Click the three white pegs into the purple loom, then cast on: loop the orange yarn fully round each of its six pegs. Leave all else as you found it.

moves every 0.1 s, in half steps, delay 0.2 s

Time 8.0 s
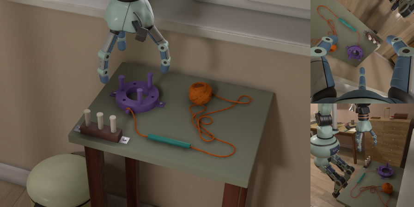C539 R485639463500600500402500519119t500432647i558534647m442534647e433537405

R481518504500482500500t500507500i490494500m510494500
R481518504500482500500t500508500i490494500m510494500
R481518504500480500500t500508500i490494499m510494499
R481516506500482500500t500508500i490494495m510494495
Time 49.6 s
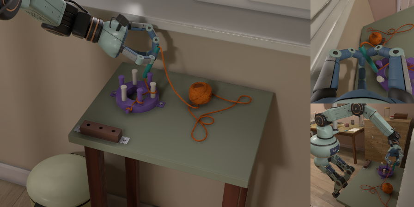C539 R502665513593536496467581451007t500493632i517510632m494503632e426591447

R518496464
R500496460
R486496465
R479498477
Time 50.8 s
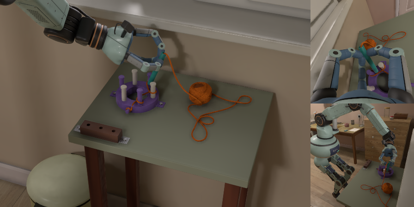C539 R504663503593536496467581451007t500493632i517510632m494503632e428581444

hold
hold
hold
hold
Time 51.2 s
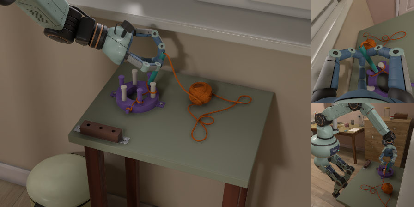C539 R504663503593536496467581451007t500493632i517510632m494503632e428581444

hold
R491500501
R480502501
R468502501
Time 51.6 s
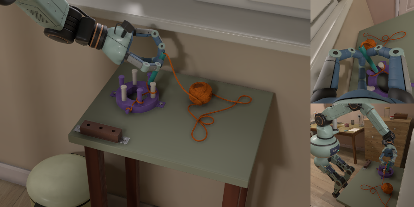C539 R504663503593536496467581451007t500493632i517510632m494503632e428581444

R460502504
R460504510
R460506515
R462506522
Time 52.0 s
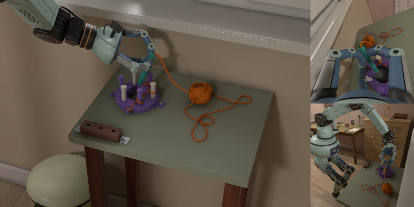C539 R497663504593536497467581451007t500493632i517510632m494503632e424581444

R466504528
R476502534
R488502538
R504500540
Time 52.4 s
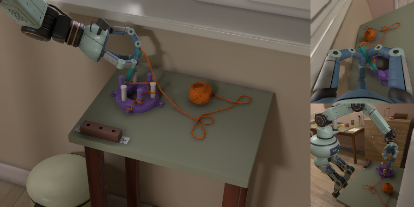C539 R489665510593536496467581451007t500493632i517510632m494503632e419585447

R521498536
R535494522
R541494505
R537496486
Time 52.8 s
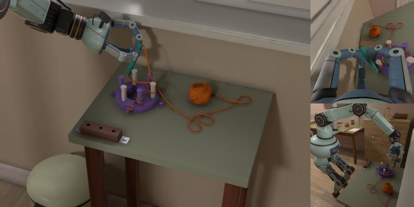C539 R492664517593536496467581451007t500493632i517510632m494503632e421593449

R530496473
R514496463
R499498457
R485500460
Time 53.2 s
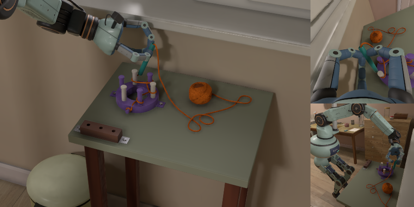C539 R498663513593536496467581451007t500493632i517510632m494503632e424590448

R477502464
R472504468
R468504471
R464506478
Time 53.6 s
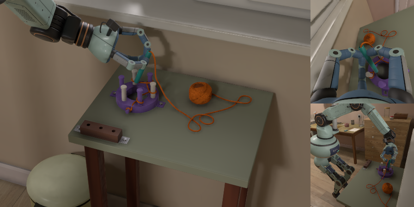C539 R495664505593536497468581451007t500493632i517510632m494503632e423582445

R460504483
R459504491
R459502502
R465500519
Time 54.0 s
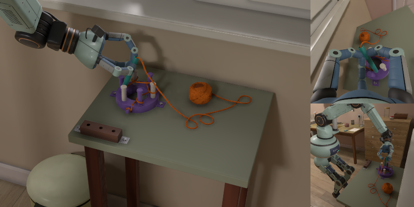C539 R486665500593536497467581451007t500493632i517510632m494503632e420578444

R475498533
R491496540
R510494540
R527496530
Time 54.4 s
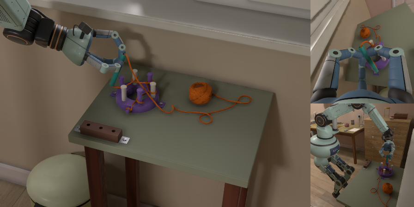C539 R480664505593536496467581451007t500493632i517510632m494503632e415580446

R539496517
R540496500
R536498484
R531500469
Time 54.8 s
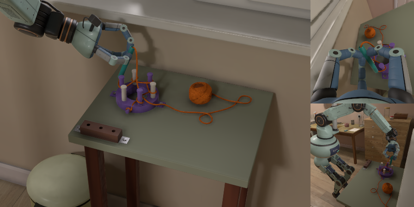C539 R486663510593536496467581451007t500493632i517510632m494503632e418584447

R522502464
R515502461
R509504459
R503506458
